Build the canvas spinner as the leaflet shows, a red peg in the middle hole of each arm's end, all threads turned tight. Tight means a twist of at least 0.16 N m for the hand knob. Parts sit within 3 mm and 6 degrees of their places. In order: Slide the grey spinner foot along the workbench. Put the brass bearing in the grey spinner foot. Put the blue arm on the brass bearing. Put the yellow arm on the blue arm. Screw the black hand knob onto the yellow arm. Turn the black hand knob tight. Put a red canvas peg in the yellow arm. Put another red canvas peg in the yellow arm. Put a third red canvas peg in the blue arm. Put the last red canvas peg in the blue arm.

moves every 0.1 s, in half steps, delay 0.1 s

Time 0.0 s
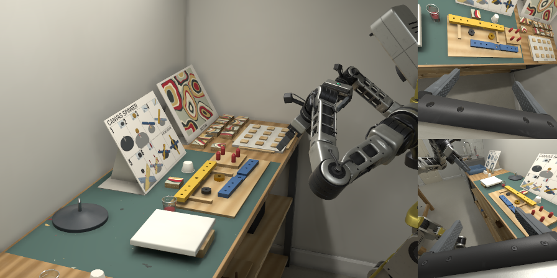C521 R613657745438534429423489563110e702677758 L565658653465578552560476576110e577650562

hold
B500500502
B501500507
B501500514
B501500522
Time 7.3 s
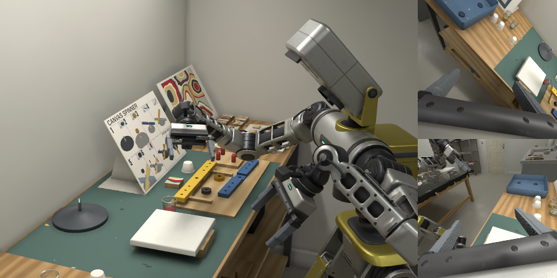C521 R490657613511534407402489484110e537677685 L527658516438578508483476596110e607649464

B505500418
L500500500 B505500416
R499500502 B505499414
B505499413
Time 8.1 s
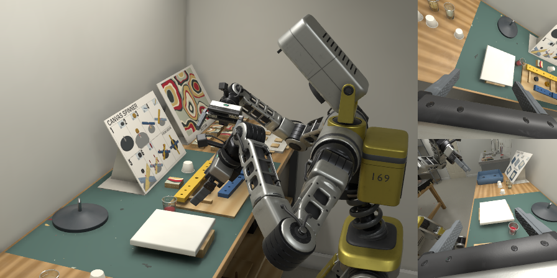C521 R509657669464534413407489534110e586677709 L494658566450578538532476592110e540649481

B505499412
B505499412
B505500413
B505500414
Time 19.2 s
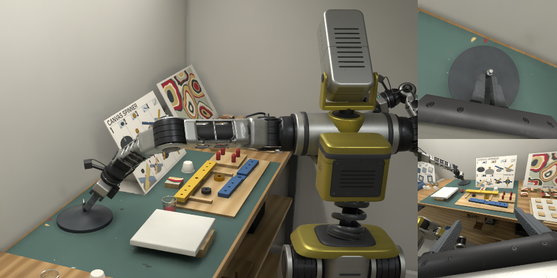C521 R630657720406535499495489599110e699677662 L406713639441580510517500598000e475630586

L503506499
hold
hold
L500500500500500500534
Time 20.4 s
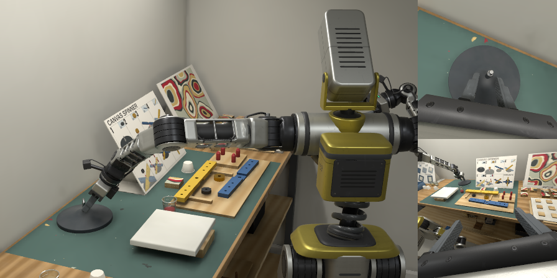C521 R631657720406534499495489599110e699677662 L402714640442581511517500598034e475630588

L482500504
hold
hold
L502500501500500500466
L503500499
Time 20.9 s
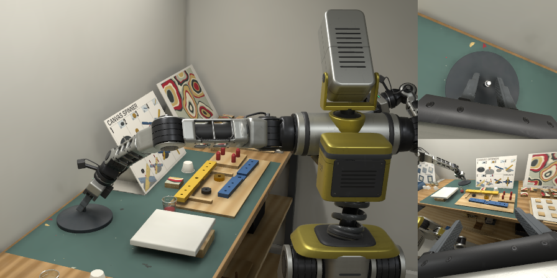C521 R631657720406534499495489599110e699677662 L399714641442581511518500598034e473631591

L511496498
L520492496
L527494496
L530500493
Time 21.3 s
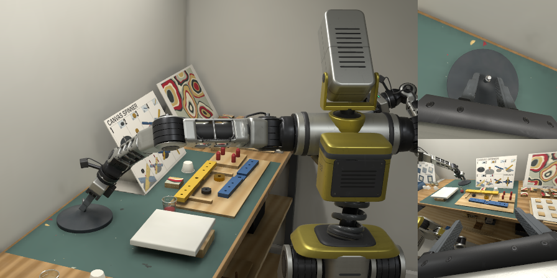C521 R631657720406534499495489599110e699677662 L402712640442581511517500598034e474630589

L525506494
L527508496
L527510494
hold
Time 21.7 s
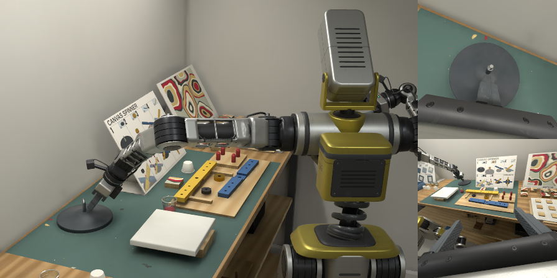C521 R631657720406534499495489599110e699677662 L407713640441580511517500598000e475629587

hold
hold
hold
L502492501498506499500
L502484501494514498510
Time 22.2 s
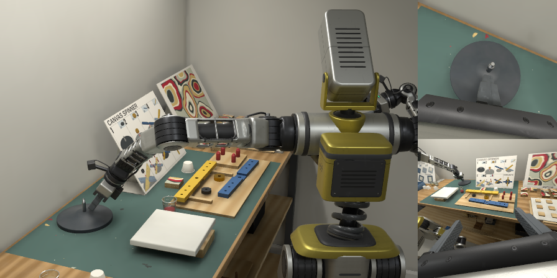C521 R631657720406534499495489599110e699677662 L407714639442581511517500598000e476629586

L504474499491522497508
L504468499487528494509
L504468501485530493500
L499472502485532493500
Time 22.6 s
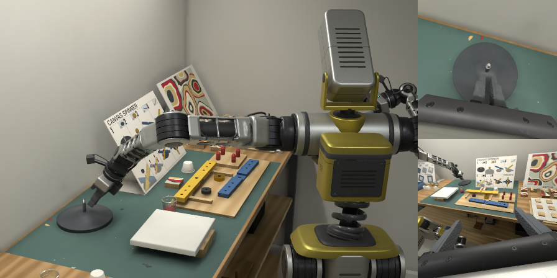C521 R631657720406534499495489599110e699677662 L408709639446583514532505595010e477625585

L499480504485534493500
L497486501485534493506
L497490501485534495500
L495492503485536495503
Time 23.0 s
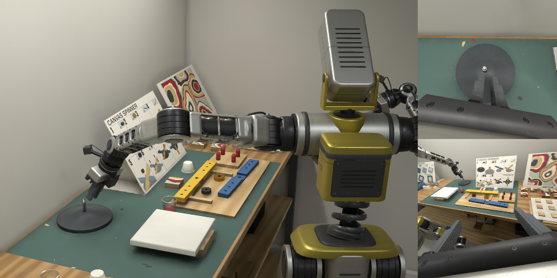C521 R631657720406534499495489599110e699677662 L408704640454587517554512583014e478623585

L494494504485536493500
L493496502485534493500
L494496500485534495500
L494496500485534495505
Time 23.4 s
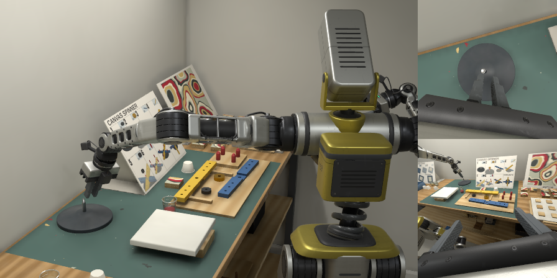C521 R631657720406534499495489599110e699677662 L407703640463591518573517566017e477625586

L493498502484534492500
L493500502485534493500
L493500502485534495500e490520518
L492500499485534495505
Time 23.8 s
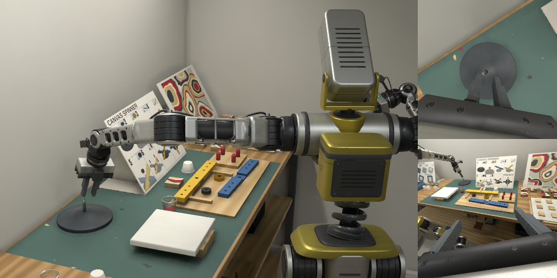C521 R631657720406534499495489599110e699677662 L405702641471595516588519543022e475628589

L491500501485534493500
L492500499485534493500
L494502500485534495500
L492504499485532495504
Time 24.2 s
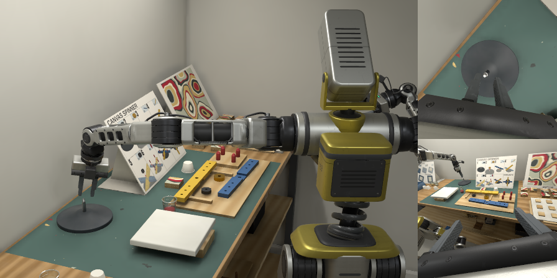C521 R631657720406534499495489599110e699677662 L403702641480597512597518518027e472631594

L491506501485532495500
L492508499487530494500
L494516500489522494500
L496526499492514497500
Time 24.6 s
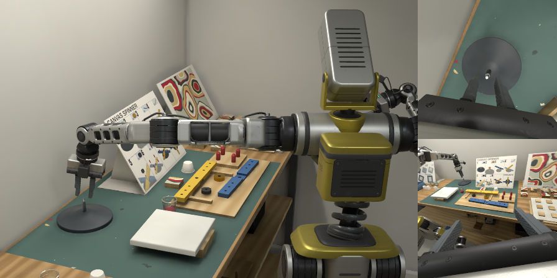C521 R631657720406534499495489599110e699677662 L402703641486599506599515493031e470634602

L496536501496508501500
L496538499498506499500
L498536499498504499500
L498532499
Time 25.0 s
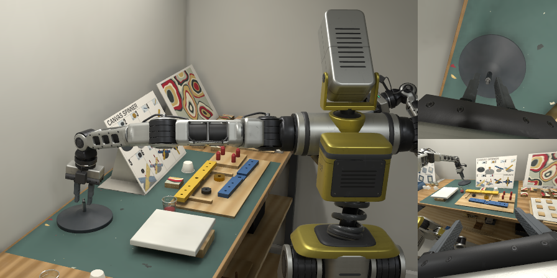C521 R631657720406534499495489599110e699677662 L401710640488599503598513484031e469636607

L498520499
hold
L500500500500502500500
hold
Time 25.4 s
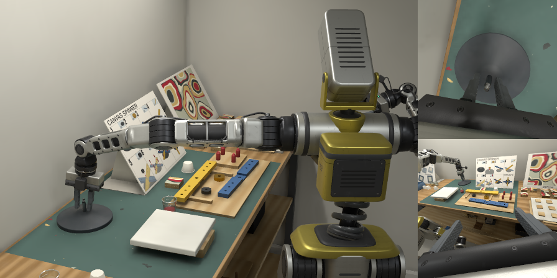C521 R631657720406534499495489599110e699677662 L401714640488599502598513483031e469638609

L500500500500500500500
hold
L504500499
L511500499
L513500500
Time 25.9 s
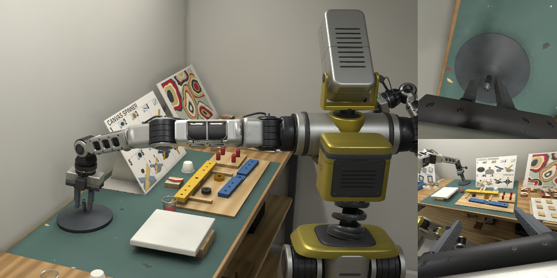C521 R631657720406534499495489599110e699677662 L401714640488599502598512483031e469638609

L513500500
L511500498
L511500498
L514500496
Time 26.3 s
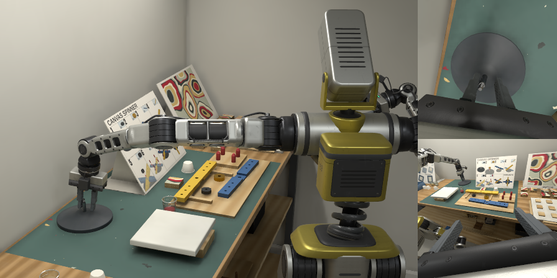C521 R630657720406534499495489599110e699677662 L403714640487599502598513483032e470636606

L518500496
L523500495
L527500496
L527500494497500495497
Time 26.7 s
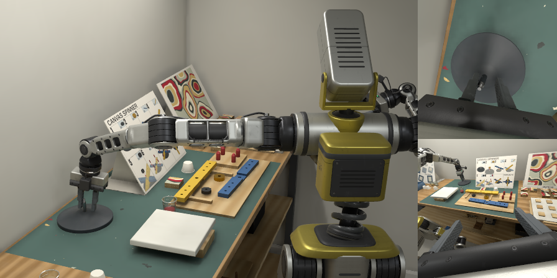C521 R630657720406535499495489599110e699677662 L404714640486599503598514483034e470635603

L529500495
L531500496
L531502496
L533502496499500496508e505498479
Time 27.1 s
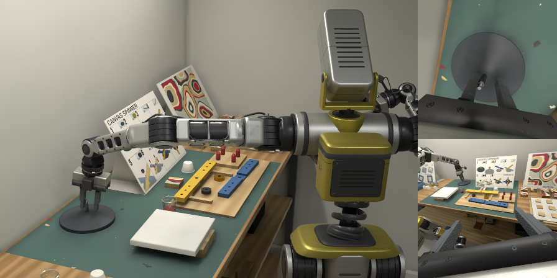C521 R630657720406535499495489599110e699677662 L406714640486599503598514483034e470633601

L533502496
L533502496
hold
hold
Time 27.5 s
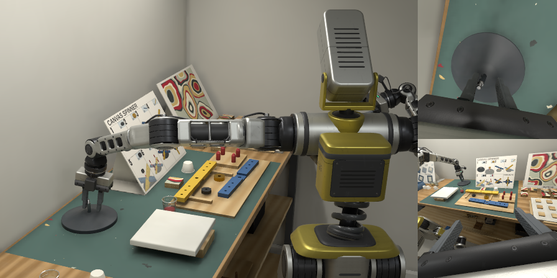C521 R630657720406535499495489599110e699677662 L408714639485599503598515484036e471633598

hold
L519504500497502495500
hold
hold
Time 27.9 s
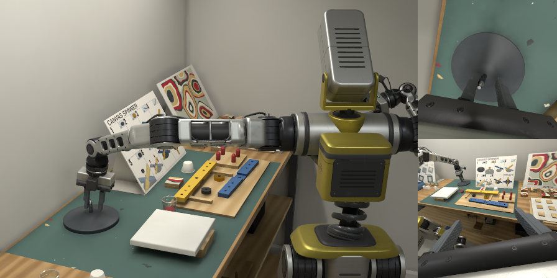C521 R630657720406535499495489599110e699677662 L409714639486599503598514483035e471633598

L520504498
L524504498
L528504499
L528504499
hold
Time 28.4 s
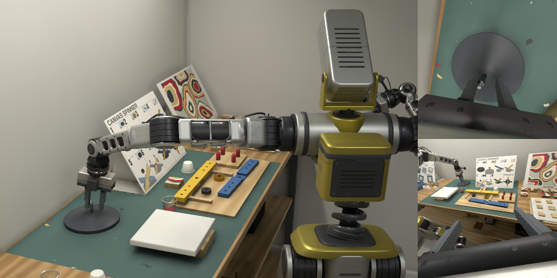C521 R630657720406535499495489599110e699677662 L410714639485599503597515483036e472632597

L522504499
hold
hold
L508504501
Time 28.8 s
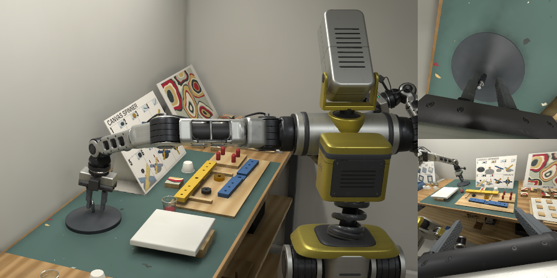C521 R630657720406535499495489599110e699677662 L411714639486599503598514483035e472632596

L499504502
L492500504
L488494504
L489474502
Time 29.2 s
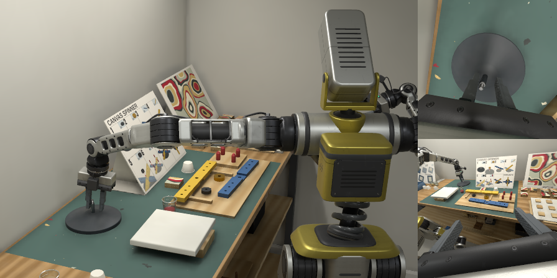C521 R631657720406534499495489599110e699677662 L410714639488599502598512483032e471633598

L499456502
L521442513504496499500
L544440532509494499503
L568460548511490499500
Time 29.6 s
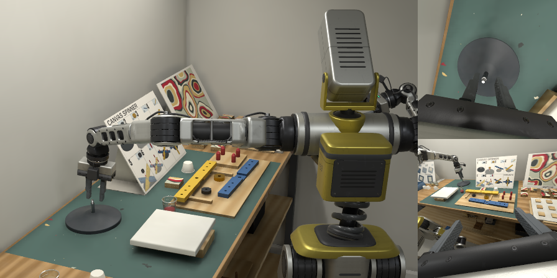C521 R630657720406534499495489599110e699677662 L412704642488599504598512485032e472631596

L585490560513488498500e512486470
L593506567516488497500e510492476
L595508568518488498504e508494482
L595506568517486499500e503498492
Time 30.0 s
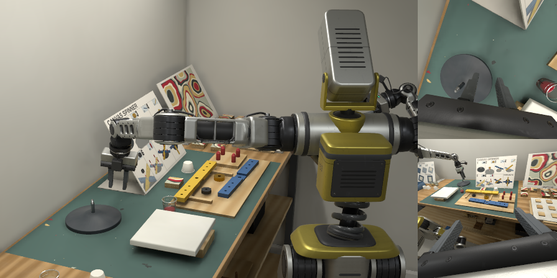C521 R630657720406534499495489599110e699677662 L430701654488598513599513494040e474627590

L595506568518486498500
L595506570518488498500
L595506568516488497504
L595506568516486497500
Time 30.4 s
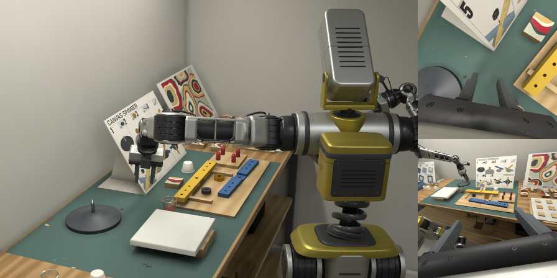C521 R630657720406534499495489599110e699677662 L450703669487596524599512505044e475626589

L593506567518486498500
L593506567518486498500
L595504568516486497505
L595506568516486497500
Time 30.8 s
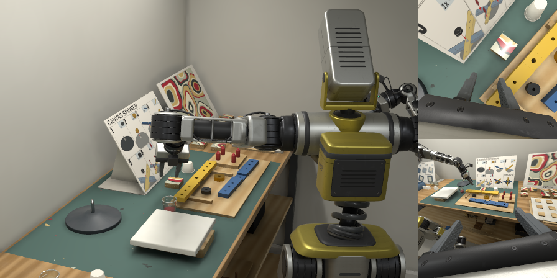C521 R630657720406534499495489599110e699677662 L470704684485593534598510516049e472628596

L593506567518486498500
L591506567518486498500
L591504567516488497504
L593504567515488499500
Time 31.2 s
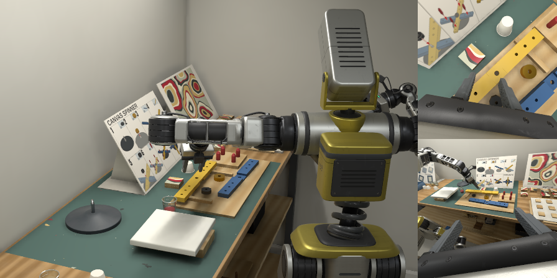C521 R631657720406534499495489599110e699677662 L490705698483588544596506526053e469635609

L594506565517486499500
L587512561515486499500
L574518555513488498500
L547528535509494499500e517530556
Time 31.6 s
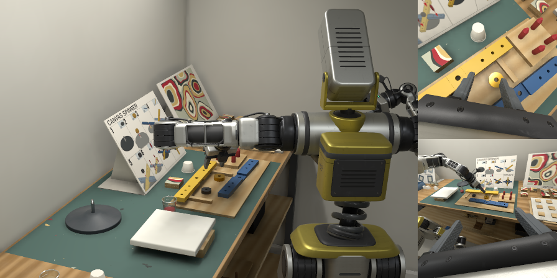C521 R631657720406534499495489599110e699677662 L509707712479583551593502536052e471646630

L519536513504498499500
L502524501
L501510498
hold
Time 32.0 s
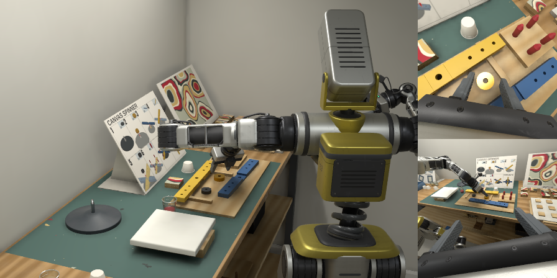C521 R630657720406534499495489599110e699677662 L513712715478581554593500538052e473651638

hold
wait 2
Le499486504
hold
hold
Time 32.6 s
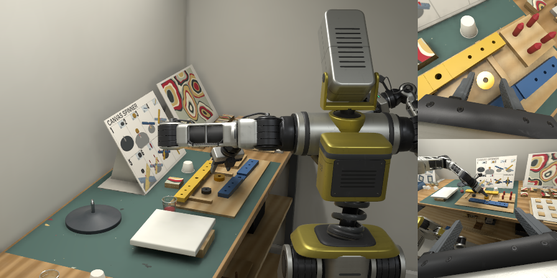C521 R631657720406534499495489599110e699677662 L513712715478582554593500537052e473650638

hold
hold
L499514504
L496530507
L496538507
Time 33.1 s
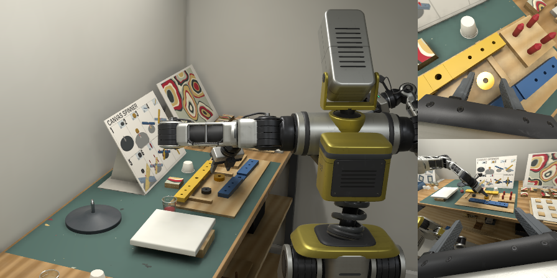C521 R631657720406534499495489599110e699677662 L513713715478582554593500537052e473650639

L496532505e503502509
L499518504e502500507
hold
hold
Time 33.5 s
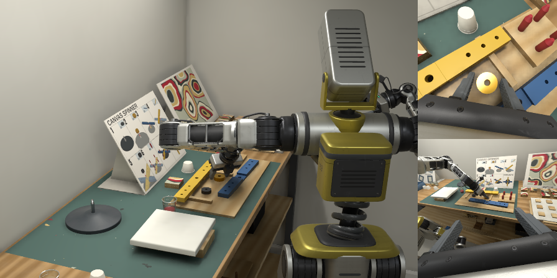C521 R631657720406534499495489599110e699677662 L512720716478582554593500537052e474651641

L500500500
L500500500500500500460
L500500500500500500460
L500500500500500500460
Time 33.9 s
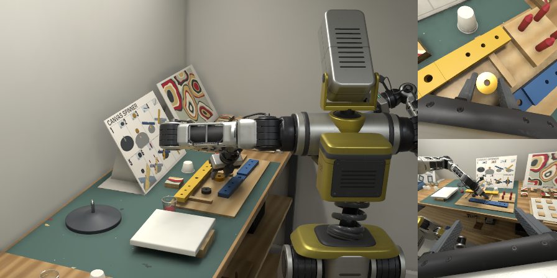C521 R631657720406534499495489599110e699677662 L512720716478582554593500537041e474651641

hold
L500496500
L500478500
L495458496
L469450479500494500500
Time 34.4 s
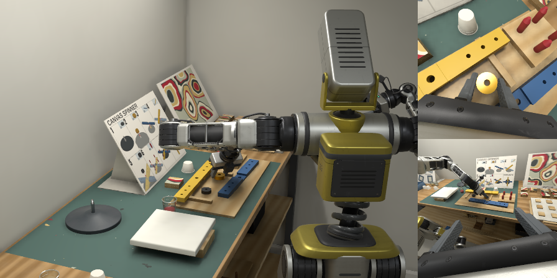C521 R630657720406534499495489599110e699677662 L512717716478582554593500537041e474651640

L442452459500488500500
L420464443500484500500
L410478436500482500500
L405484432500480500500
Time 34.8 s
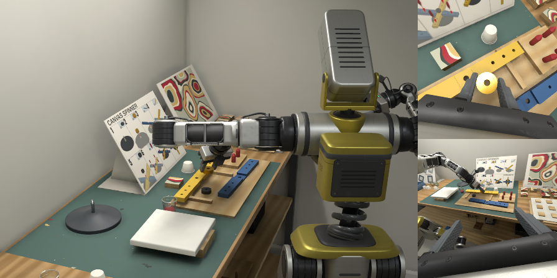C521 R631657720406534499495489599110e699677662 L499708707474582551589500546041e470644628

L405486432500480500500
L405486432500480500500
L405486432500480500500e513468412
L405486432500480500500e518472415
